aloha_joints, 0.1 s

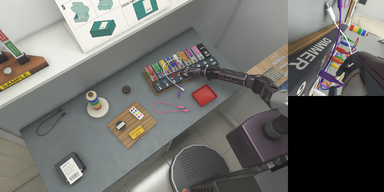R joints 48 26 -74 65 -27 11 4, 630 -14 78, 91 18 -38, -19 98 0, 12, tips 13 22 91, 14 58 91, 6 37 58, -8 35 51, -18 33 46. Torso joints 845. Base. Camera 11 481 1261, 40 -13 -91, -35 -94 -2
[0.836, 0.453, -1.288, 1.134, -0.472, 0.187, 0.075, 0.15, 0.013, 0.022, 0.091, 0.014, 0.058, 0.091, 0.006, 0.037, 0.058, -0.008, 0.035, 0.051, -0.018, 0.033, 0.046, 0.845, 0.000, 0.000, 0.000]

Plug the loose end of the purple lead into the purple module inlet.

[0.858, 0.470, -1.314, 1.164, -0.467, 0.168, 0.098, 0.15, 0.014, 0.022, 0.091, 0.015, 0.056, 0.092, 0.006, 0.036, 0.062, -0.008, 0.035, 0.054, -0.017, 0.033, 0.049, 0.845, 0.000, 0.000, 0.000]
